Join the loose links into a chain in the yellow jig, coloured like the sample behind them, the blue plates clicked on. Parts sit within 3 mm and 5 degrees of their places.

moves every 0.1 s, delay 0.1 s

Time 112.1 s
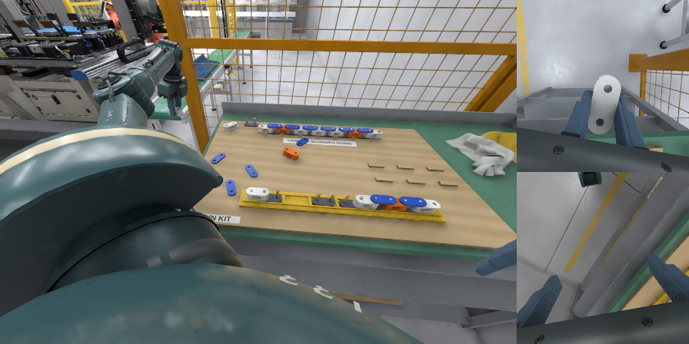C544 R591572262500600500436500577110e618529192 L419586424477597507531500595027e432540345 E550544

hold
hold
hold
hold
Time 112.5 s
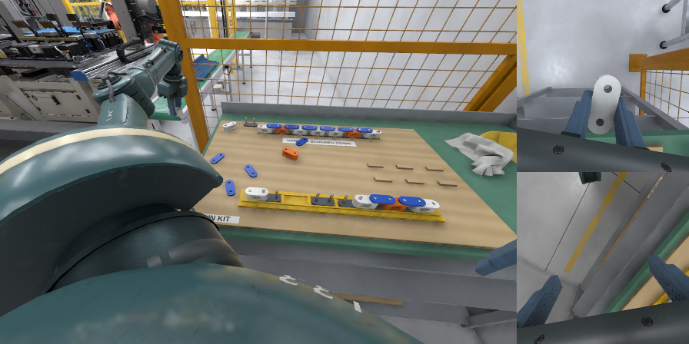C544 R591572262500600500436500577110e618529192 L418586424477597507531500595027e432540345 E550544

L509500494
L520501486500499500500
L533502476
L545503469500498499500
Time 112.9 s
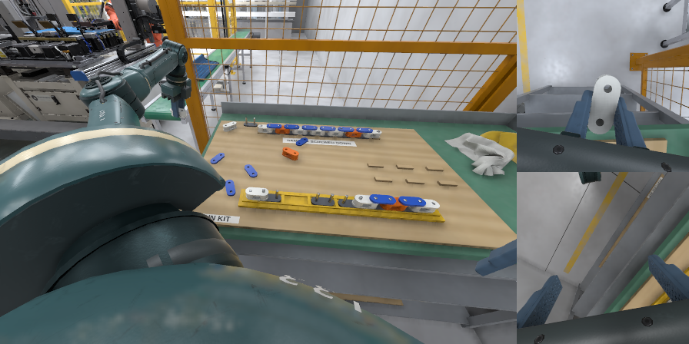C544 R591572262500600500436500577110e618529192 L424586420476597508530500595027e427540343 E550544

L551503464499498499500
L552503463499498499500
L553503463499497499500
L553502463499497499500
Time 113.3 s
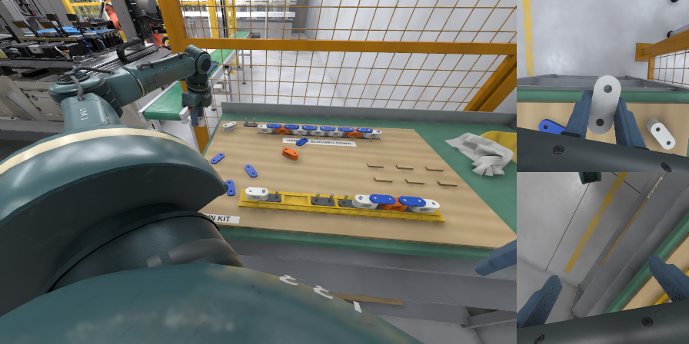C544 R591572262500600500436500577110e618529192 L446587405476597508528499596027e420537337 E550544

L554502463499497499500
L553502463499497499500
L553502464499497499500
L553502464499497500500
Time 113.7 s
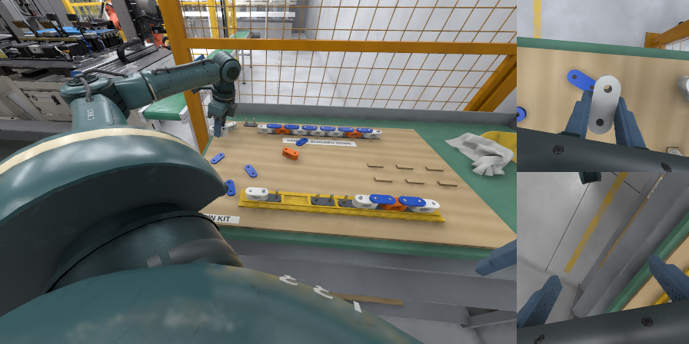C544 R591572262500600500436500577110e618529192 L469587389476597506524500597027e422538339 E550544

L553502464499497500500
L553502464500497499500e529512516
L553502464500497499500e533510516
L553501464500497500500
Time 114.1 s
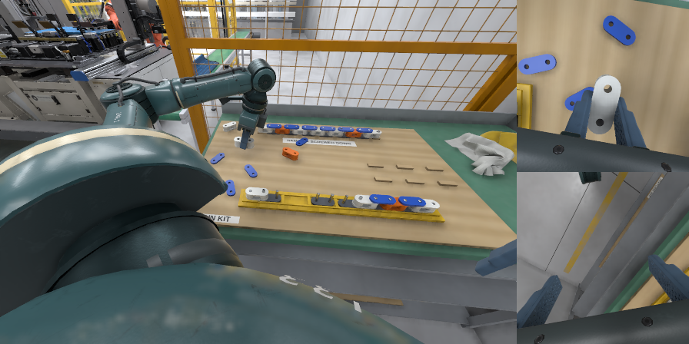C544 R591572262500600500436500577110e618529192 L492588373476597505519500598027e433544346 E550544

L553502464499497500500e543509515
L552503464e545499513
L551502465500498499500e546488511
L551501464500497499500e548482508
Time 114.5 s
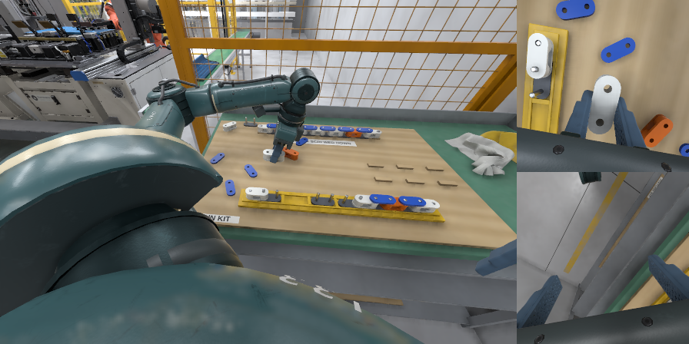C544 R591572262500600500436500577110e618529192 L515589357476597504516500599027e452546352 E550544

Re500498500 L551501465499497500500e552480504
L552502465499497500500e555485500
L550503466e553494496
Re500500499 L547502468500498499500e550491492
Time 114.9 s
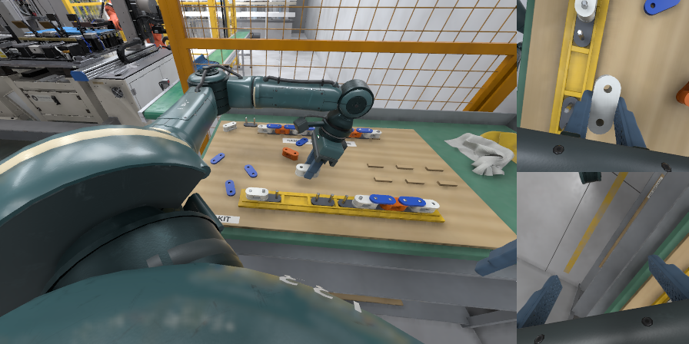C544 R591572262500600500436500577110e618529192 L538590341475597502511501599027e475539354 E550544

L539501474e542492490
L531501479e533495490
L521501486e521500493
L512500492500499500500e513500495
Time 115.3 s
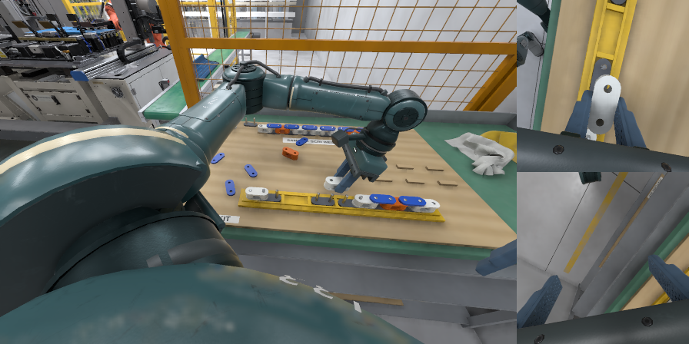C544 R591572262500600500436500577110e618529192 L554590330476597502510500599027e494536350 E550544

L505500496e505500498
hold
hold
hold
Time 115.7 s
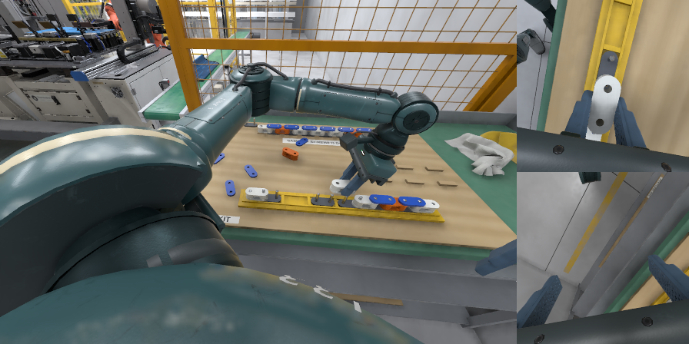C544 R591572262500600500436500577110e618529192 L556591329476597502509500600027e497536348 E550544

L501511501
L502519502
L501518502
L500512500
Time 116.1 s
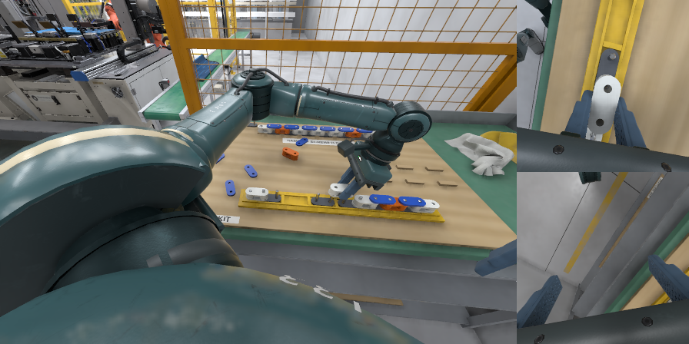C544 R591572262500600500436500577110e618529192 L557596329475597502509501600027e498539348 E550544

L500512500
L500515500
L500515500
L500512500
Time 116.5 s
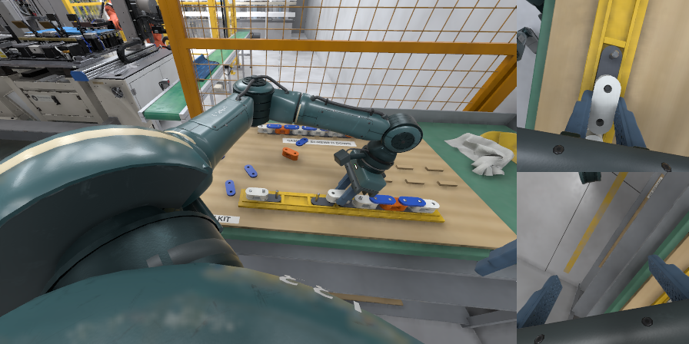C544 R591572262500600500436500577110e618529192 L557602329475597502509501600027e498542348 E550544

L500508500
L500505500
L500502500
hold
